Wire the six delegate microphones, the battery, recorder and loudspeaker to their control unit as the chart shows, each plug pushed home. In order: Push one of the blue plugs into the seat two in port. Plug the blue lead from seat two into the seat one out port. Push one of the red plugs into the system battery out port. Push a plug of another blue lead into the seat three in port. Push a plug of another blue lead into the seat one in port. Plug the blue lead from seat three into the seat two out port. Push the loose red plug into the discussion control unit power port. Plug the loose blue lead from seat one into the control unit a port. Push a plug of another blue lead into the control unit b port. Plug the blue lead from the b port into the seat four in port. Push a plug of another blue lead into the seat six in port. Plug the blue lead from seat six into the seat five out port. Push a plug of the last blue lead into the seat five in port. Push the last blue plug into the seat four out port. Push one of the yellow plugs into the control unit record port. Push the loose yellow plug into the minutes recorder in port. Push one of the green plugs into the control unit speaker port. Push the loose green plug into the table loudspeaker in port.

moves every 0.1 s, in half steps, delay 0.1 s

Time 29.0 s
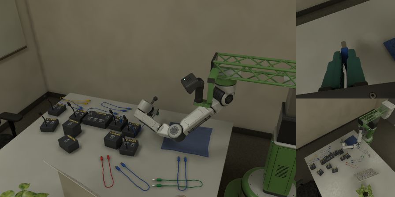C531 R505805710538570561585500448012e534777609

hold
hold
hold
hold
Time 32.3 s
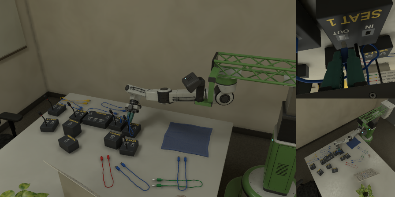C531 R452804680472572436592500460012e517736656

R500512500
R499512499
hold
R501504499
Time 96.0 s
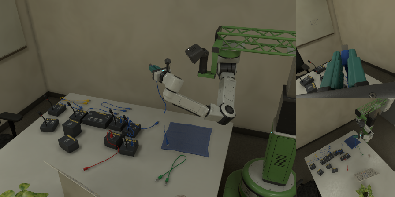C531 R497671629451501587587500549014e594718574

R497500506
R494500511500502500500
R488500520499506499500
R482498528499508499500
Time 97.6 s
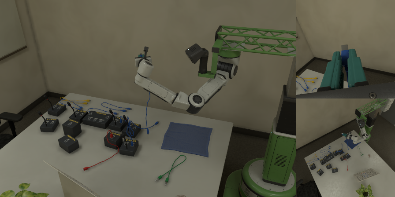C531 R481671671486510599599500514014e553711593

R493500612494524500500
R499502615494524500500
R504502615494522500500
R509500613493522501500
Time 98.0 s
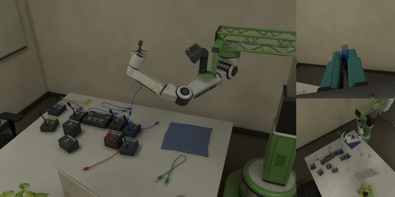C531 R479672698507515599600500493014e539706609

R513500609494522503500
R517500605496522501500
R520500602496520501500
R524500598496520501500
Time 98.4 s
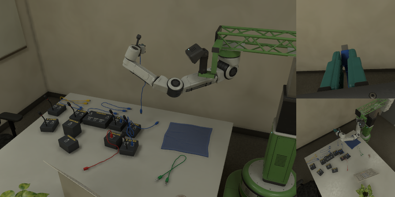C531 R481672722523519596597500477014e529702626

R526500591496518501500
R528500587496518501500e481492582
R528500578496516501500
R528502573496514501500
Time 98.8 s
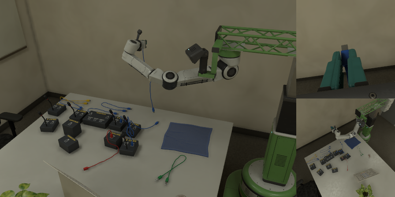C531 R486672741536522591593500463014e523699643

R527500560497512503500
R526500553497512503500
R520498544499510501500
R518498536499508501500
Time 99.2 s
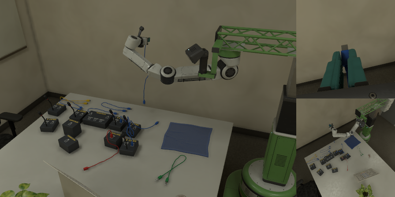C531 R492673755545525586589500454014e522696656

R514500523
R508500514500502500500
hold
R501498501
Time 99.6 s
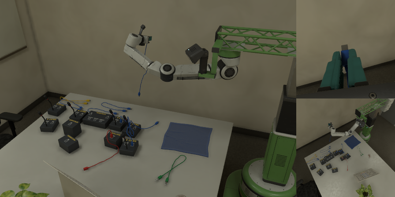C531 R495673761548526584587501451014e521696661

hold
hold
hold
R500532497496502501500
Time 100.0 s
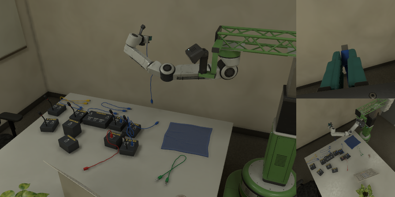C531 R495673761548525584587500450014e521696662

R500568494490504504500
R496600484478508512500e502510487
R495614472466512522500
R491614462457514530500
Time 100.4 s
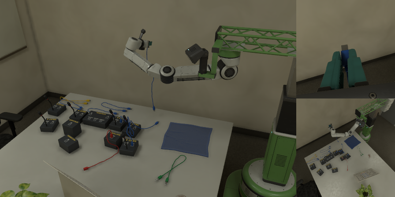C531 R495685760549534580585500448014e522698660

R490606457454518533500
R486596450452520534500
R484588446454522536500e499460501
R483582442458524537500e500462497
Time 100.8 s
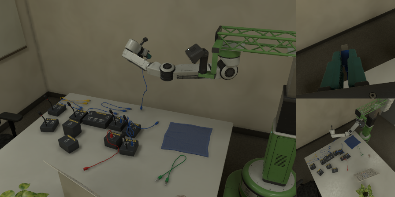C531 R493706752547563562579500439014e521693661

R482582437461526537500e500468494
R478584430464530537500
R474582423468532539500
R471584417475536538500
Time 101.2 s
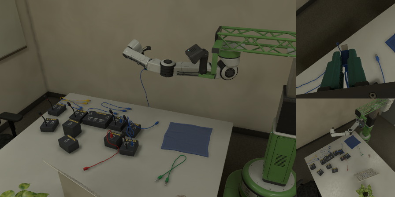C531 R488727737532591527564500423014e521687659

R470588413479542533500
R470588407485544528500e506510442
R470584407490544524500
R470582407492544521500
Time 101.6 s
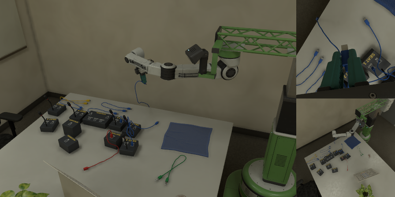C531 R482743721515599507543500410014e522689648

R470582410495546518500
R470582410497546523500
R468582412498544527500e529550420
R467580416501542535500e538552412
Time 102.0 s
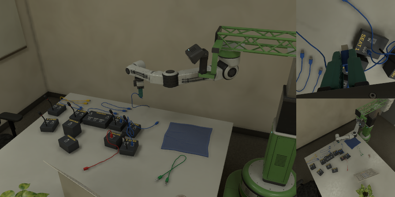C531 R475763699499600500506500400014e525695634

R465580423505540543500e545550411
R469578433509536547500e553550411
R472576444513532548500e560554415
R474582453516528548500
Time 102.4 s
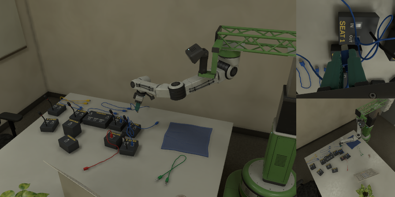C531 R468781683471595507477500403014e535706615

R480586461517522547500
R488576476513514534500
R493560487508508520500
R497536494e510522502
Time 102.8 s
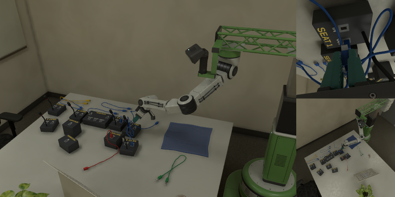C531 R463798675445581523461500408014e548722603

hold
hold
hold
hold
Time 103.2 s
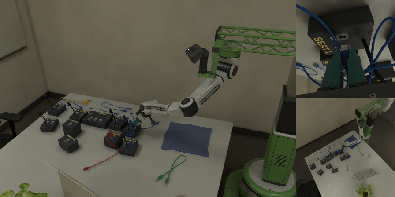C531 R463803674443578525459500409014e549725604

hold
R497498500
hold
hold
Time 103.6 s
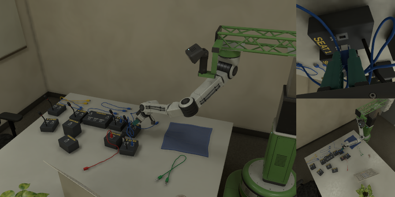C531 R463803674443578525460500409014e549725604

hold
hold
R501504501501500501500
R503510503
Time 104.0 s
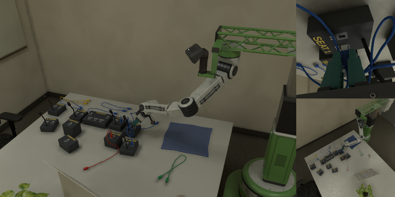C531 R463803674443578525460500409014e549725604

R503514503501500501500
R503514503
R503514500
R500512500
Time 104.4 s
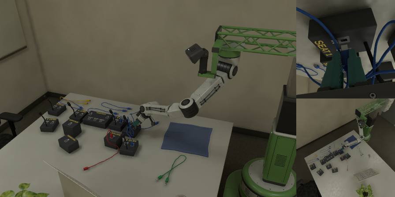C531 R463805674442578526459500409014e550727604

R500512500
R500512500
hold
hold
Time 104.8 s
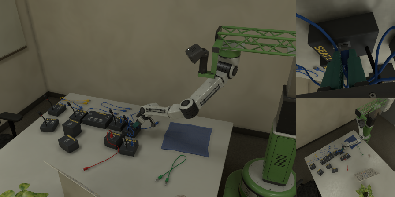C531 R463808674442578526459500409014e550728605

hold
hold
R500508500
R500516500
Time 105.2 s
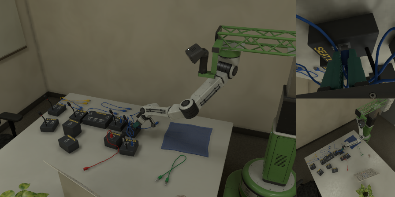C531 R463808674442578526459500409014e550729605

R500520500
R499520501
hold
R499514501
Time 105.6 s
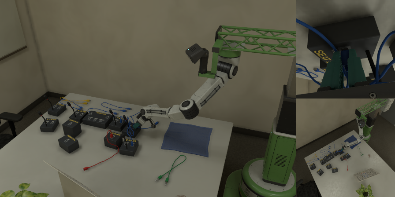C531 R463810674442577526459500409014e550730606

hold
hold
R500504500
R500500500500500500520
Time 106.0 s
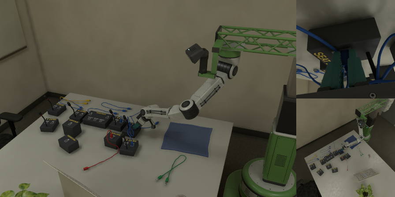C531 R463811674442577526460500409014e550730606

hold
hold
hold
hold
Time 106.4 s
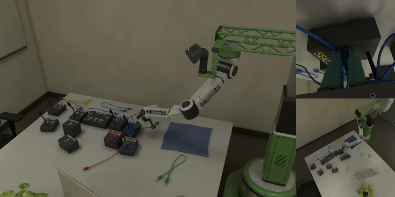C531 R463811674442577526460500409015e550731606

hold
hold
hold
R503496500
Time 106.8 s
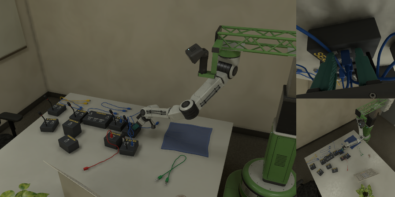C531 R463811674442577526460500409034e550731606

R510484496
R519470491e509482478
R527454488e514474468
R531442487e519470462
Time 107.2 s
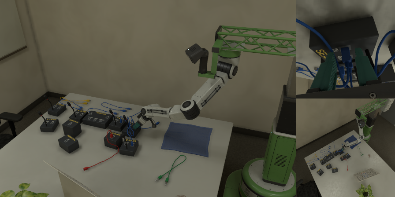C531 R464809674442577526460500409034e552729603

R531424487e519460459
R527414488e516452462
R517440495
R507478499
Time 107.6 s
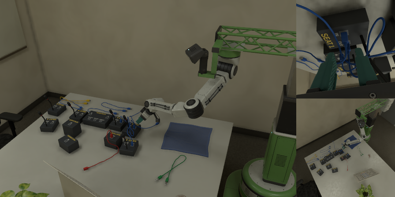C531 R472793670442577526460500409034e556721595

R500498500
hold
hold
B498495500
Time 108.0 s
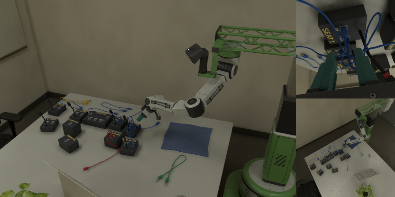C531 R472790670442577526460500409034e556719594

B494486500
B490477499
B486469499
R501500501 B482462500
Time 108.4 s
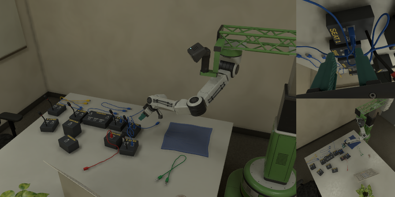C531 R476790674442577526459500409034e561719598

B480456500
B479453499
B478452499
B478453499
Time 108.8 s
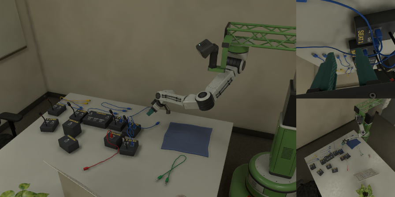C531 R492790690442577526459500409034e576719613

B479456499
B482461499
B485468500
B489476500
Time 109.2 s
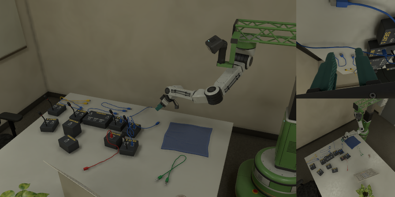C531 R508790705442577526459500409034e591719628

B493485500
hold
B500497504
B500494510
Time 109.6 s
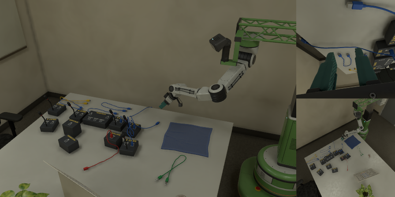C531 R513790710442577526459500409034e597719633

B500490517
B501488523
B501485529
B501481536
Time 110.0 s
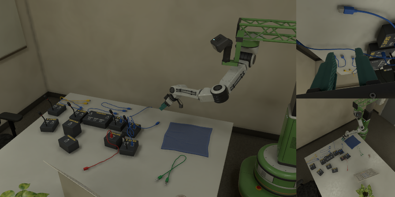C531 R513790703441577523464500407034e600719630

B501477542
B501474547
B501471552
B502468557
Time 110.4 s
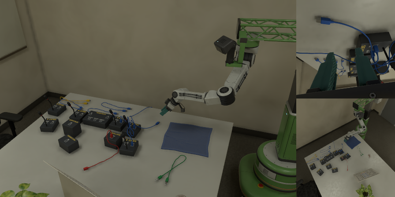C531 R513790684438577516476500403034e609719623

B502465562
B502463566
B502461570
B503459573
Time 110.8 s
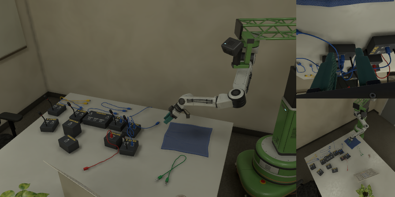C531 R518790661437577505492500400034e625719616

B503458576
B503457579
B503455580
B503454581
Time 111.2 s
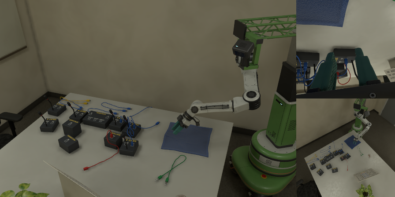C531 R533790626437577489518500402034e645719610

B504454583
B504454583
B503454582
B503455582
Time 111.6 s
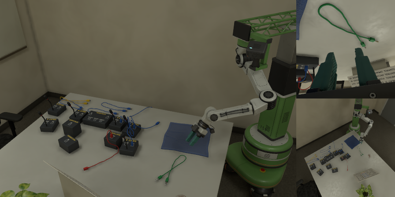C531 R555790597442577473542500409034e668719610

B503455581
B503456579
B503458577
B503459574
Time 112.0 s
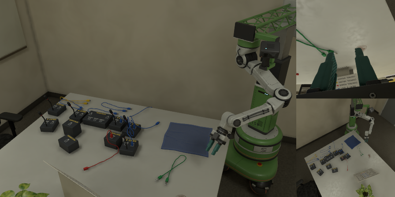C531 R584790574451577460564500423034e690719615

B503460570
B502463567
B502465563
B502467558
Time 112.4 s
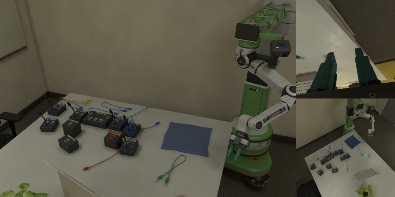C531 R613790561461577450579500439034e708719624

B502470553
B501473548
B501477543
B501480537
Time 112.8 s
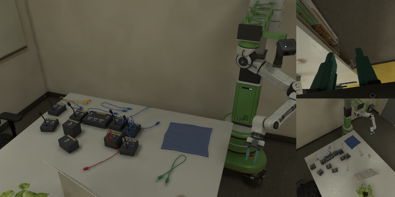C531 R637790555470577444588500453034e719719634

B500483531
B500486525
B500489518
B500493512
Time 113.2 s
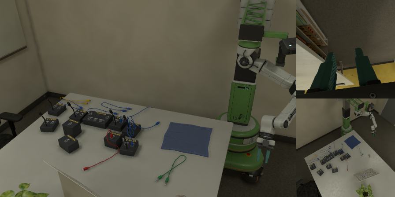C531 R651790554476577441592500462034e726719640

hold
B500497501
B501491500
B501483500
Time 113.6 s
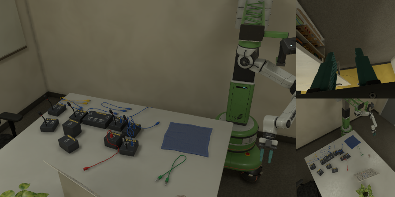C531 R654790554477577441593500464034e726719642

B500475499
B500468499
B501462500
B501455500
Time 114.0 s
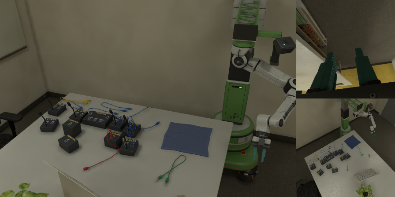C531 R644790558477577441593500464034e716719645

B501449500
B501444501
B501439501
B501436500
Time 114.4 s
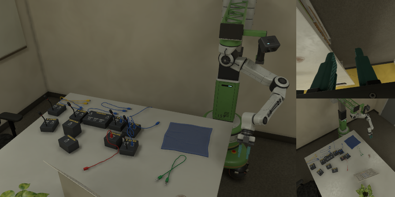C531 R623790564477577441593500464034e695719652

B501433500
B502431500
B502430500
B501431500
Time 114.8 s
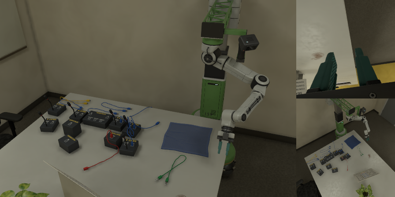C531 R595790573477577441593500464034e667719661

B501432500
B501433500
B501436501
B501440501
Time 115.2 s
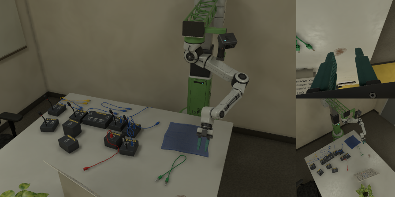C531 R565790583477577441593500464034e638719670

B501444500
B501449500
B501455500
B501461500
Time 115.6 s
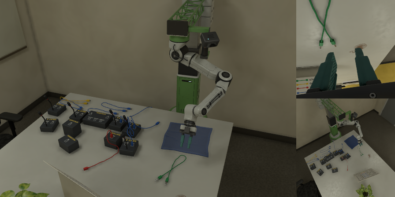C531 R544790590477577441593500464034e614719678

B501468500
B500476500
B500483500
B500491500
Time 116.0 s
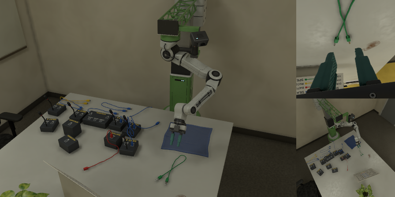C531 R528790595477577441593500464034e600719683

hold
hold
hold
hold
